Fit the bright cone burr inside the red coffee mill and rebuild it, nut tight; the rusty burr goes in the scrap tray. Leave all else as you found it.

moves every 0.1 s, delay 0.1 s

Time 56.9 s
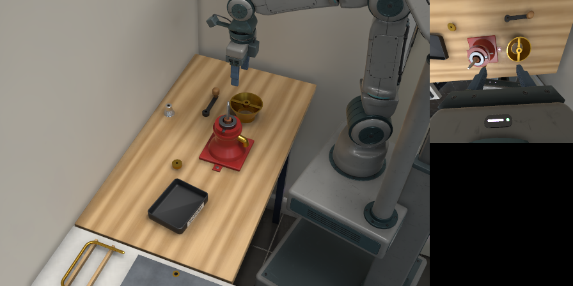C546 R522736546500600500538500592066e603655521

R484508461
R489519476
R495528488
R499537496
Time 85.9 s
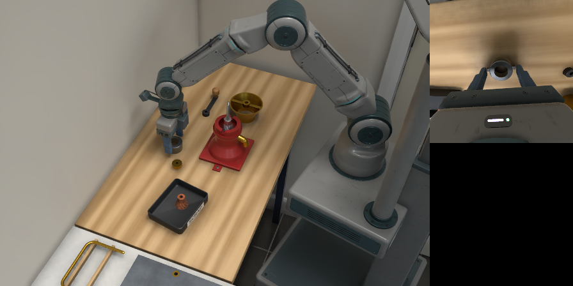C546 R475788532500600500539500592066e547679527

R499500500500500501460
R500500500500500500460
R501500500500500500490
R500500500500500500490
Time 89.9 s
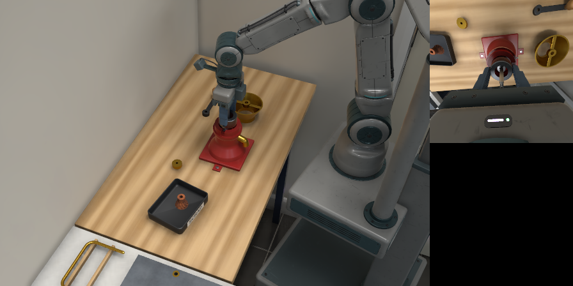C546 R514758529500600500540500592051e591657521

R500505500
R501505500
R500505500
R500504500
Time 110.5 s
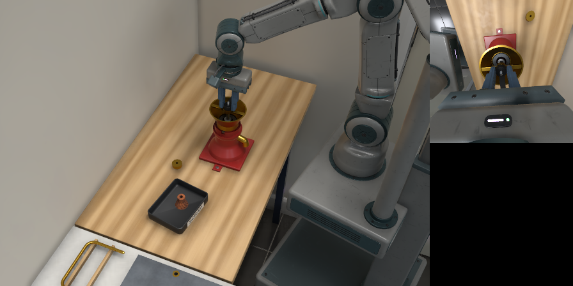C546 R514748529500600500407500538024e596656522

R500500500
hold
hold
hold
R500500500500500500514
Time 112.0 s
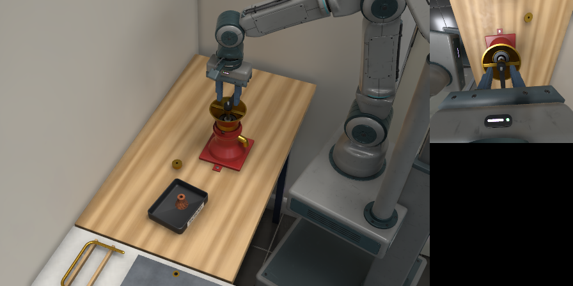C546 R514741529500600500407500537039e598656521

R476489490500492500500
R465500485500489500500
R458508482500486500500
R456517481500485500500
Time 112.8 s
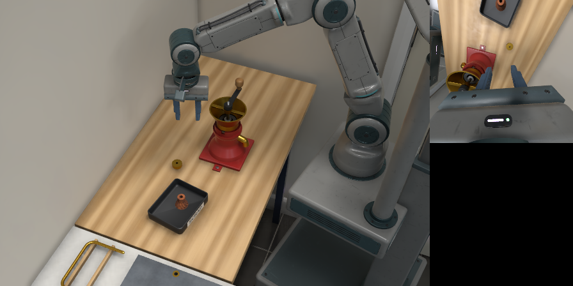C546 R486749516500600500400500501042e571663527

R482548493500486500500
R489550495500486500500
R493549497500486501500
R497540499500490501500
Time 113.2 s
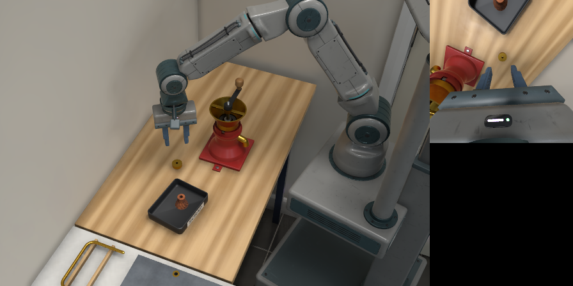C546 R479770513500600500402501480042e557671529

R500527500500495500500
R501514500
R500504500
hold
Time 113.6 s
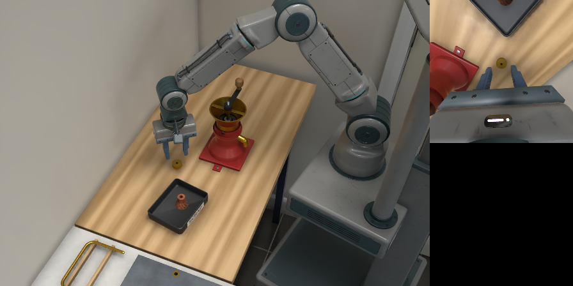C546 R478780513500600500404500473042e552676531

hold
R500509501
R500517501
R499521501
R500519500
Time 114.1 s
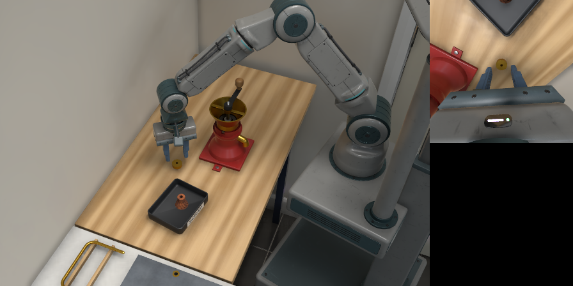C546 R478783513500600500404500473042e550677531

R500516500
R500512500
R500507500
hold
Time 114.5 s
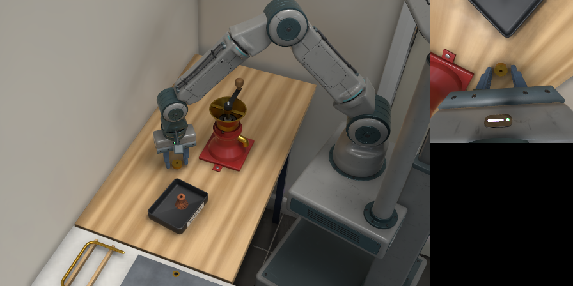C546 R478790513500600500404500473042e547680531

hold
R500499500500500501460
R500499500500500500460
R500500500500500500472
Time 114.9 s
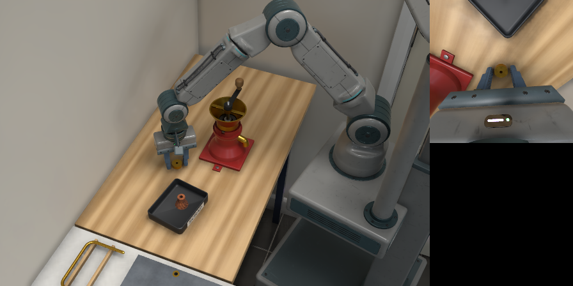C546 R478791513500600500404500473028e547680531

R500500500
hold
hold
R500492500
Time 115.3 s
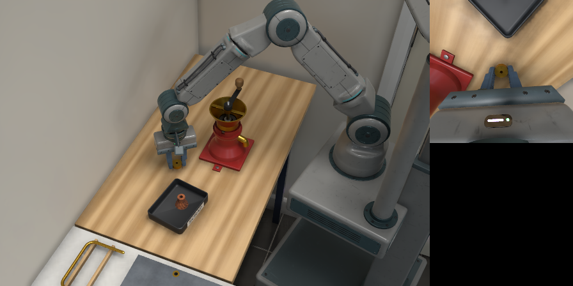C546 R478791513500600500404500473028e547680531

R500481500500499500500
R501469500500496500500
R502460501500492500500
R504452502500489500500
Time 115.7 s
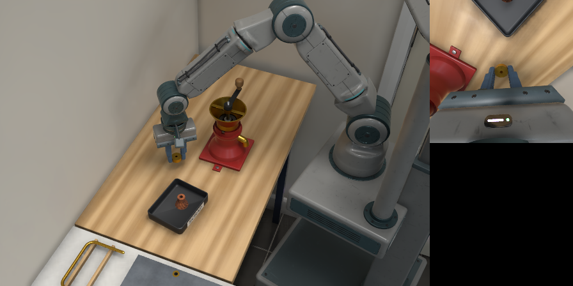C546 R478782513500600500405500469028e550677531

R507448503500486500500
R512447505500485499500
R517449507500485499500
R523453510500485500500
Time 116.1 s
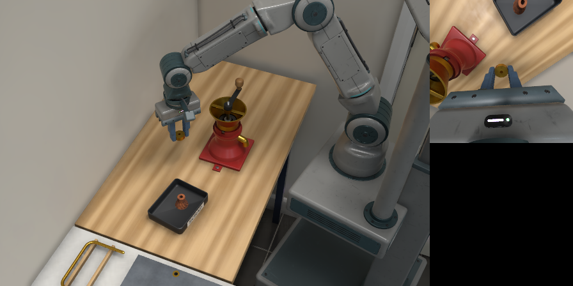C546 R482760515500600500413500450028e561670532

R529457512499485500500
R535462515500485499500
R539467517500485499500
R543475518500486500500
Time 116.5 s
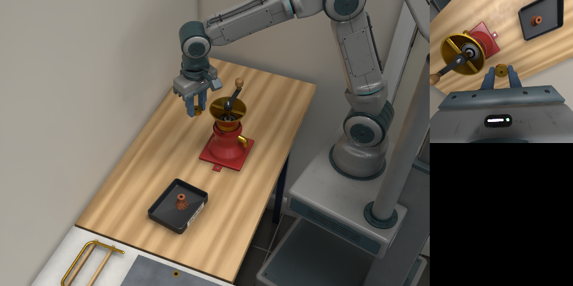C546 R495742520500600500427500432028e577661531

R544482519500486500500
R537493516500488499500
R527503512500491499500
R515510507500494499500
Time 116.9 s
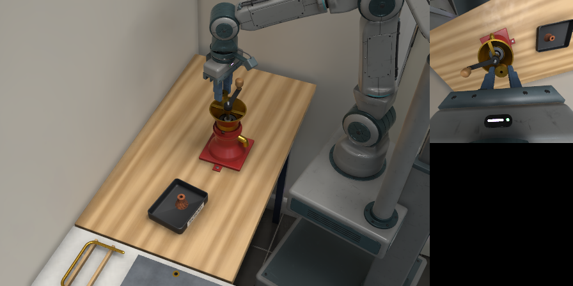C546 R512736527500600500441500420028e596656523

R507512503500496500500
R501508501
R500503501
hold
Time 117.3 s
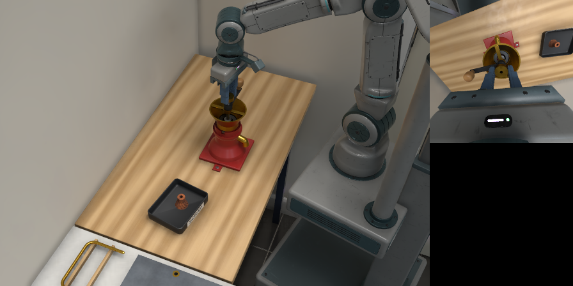C546 R514740529500600500445500417028e599656521

hold
hold
R500502500
R500504500
R500505500
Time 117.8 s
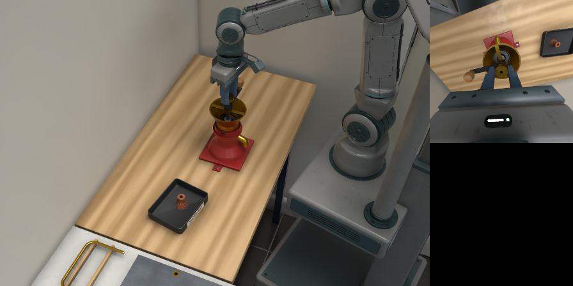C546 R515741529500600500444500417028e598656521

R500505500
R500505500
R500505500
R500503500
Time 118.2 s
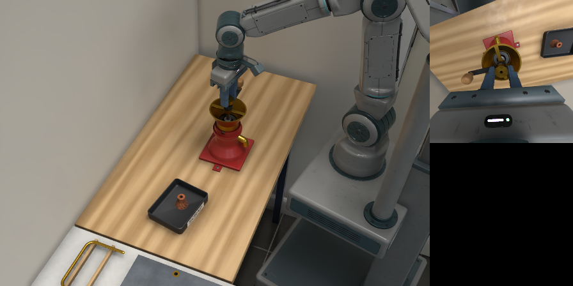C546 R514743529500600500444500417028e598656522

hold
hold
R500502500500522500500
R500502500500544500500
R500502500500554500500
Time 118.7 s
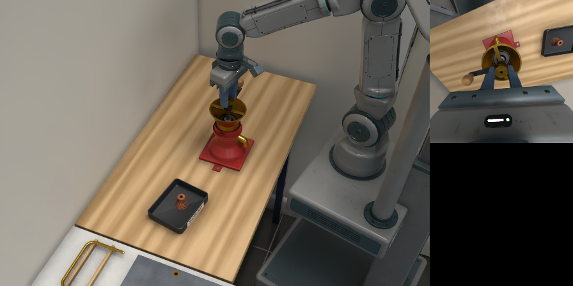C546 R514743529500600500435500424028e598656522

R500502500500555500500
R500502500500556500500
R500502500500556500500
R500502500499556500500
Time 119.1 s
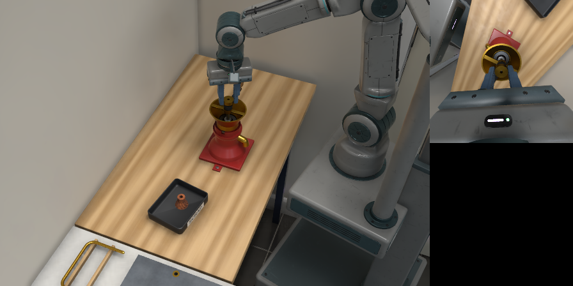C546 R514743529500600500400500493028e598656522

R500502500499555500500
R500502500500555500500
R500502500500556500500
R500502500499556500500
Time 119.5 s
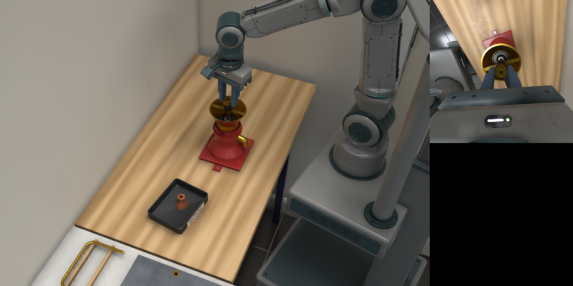C546 R515743529500600500426499567028e598656522

R500502500499556500500
R500502500500556500500
R500502500500555500500
R500502500499555500500
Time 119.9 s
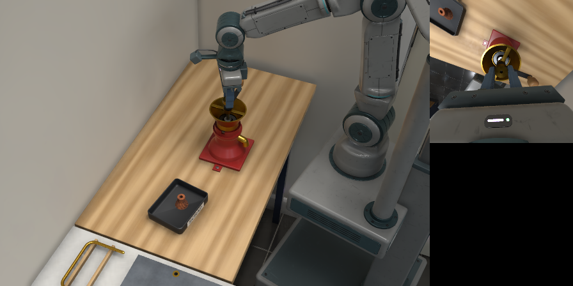C546 R515743529500600500498500600028e597656522

R500502500499556500500
R500502500500556500500
R500502500500556500500
R500502500499556500500
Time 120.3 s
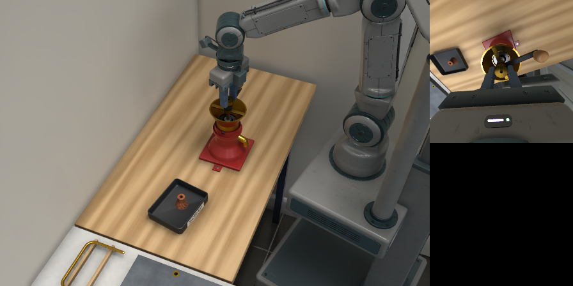C546 R515743529500600500571500570028e597656522

R500502500500555500500
R500502501500555501500
R500502501500556501500
R500502501500556500500
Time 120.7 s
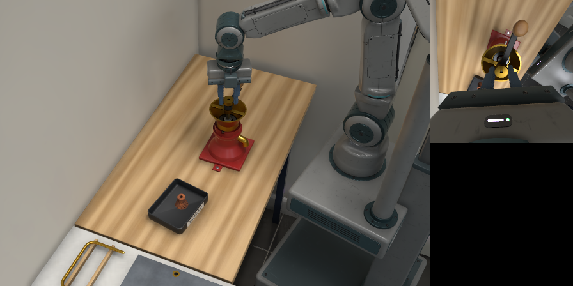C546 R514743529500600500600500498028e597656522

R500502501500556500500
R500502500500556500500
R500502500500552500500
R500502500500533500500
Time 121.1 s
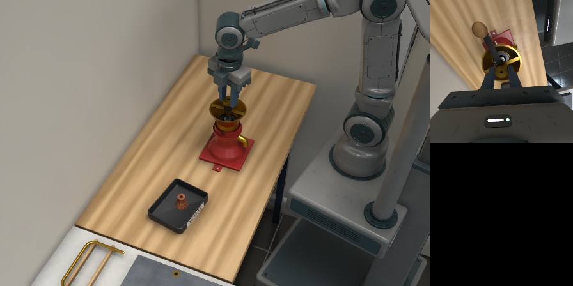C546 R514743529500600500567500426028e597656522

hold
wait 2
R500500500
hold
hold
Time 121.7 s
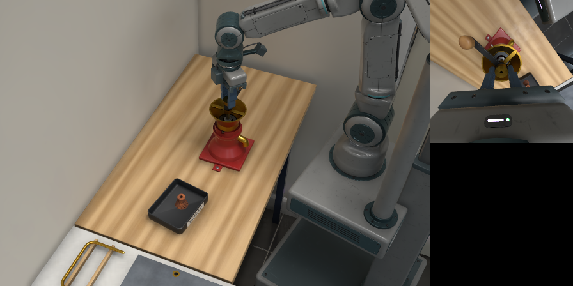C546 R514743529500600500543500410028e597656522

hold
R500500500500500500511
hold
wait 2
R500500500500492500500
